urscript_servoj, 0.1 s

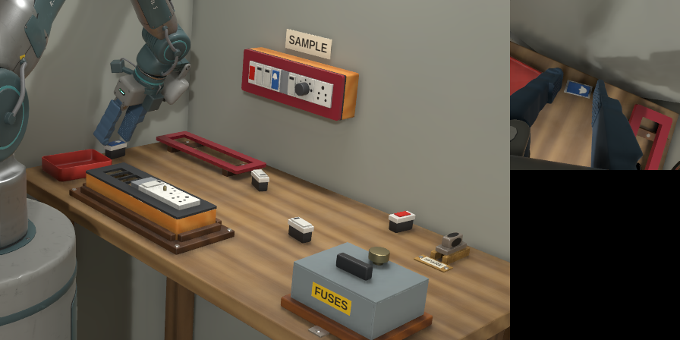R joints -50 47 89 41 42 79, 367 570 46, -24 40 -89, 86 51 -1, 52. Torso joints 139. Camera -10 -1122 581, 35 88 -33, 93 -35 7
servoj([-0.8717, 0.8267, 1.5514, 0.7209, 0.7303, 1.3733])
rq_move(109)
set_torso([0.139])

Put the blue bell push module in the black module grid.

servoj([-0.8720, 0.8512, 1.5512, 0.7409, 0.7109, 1.3473])
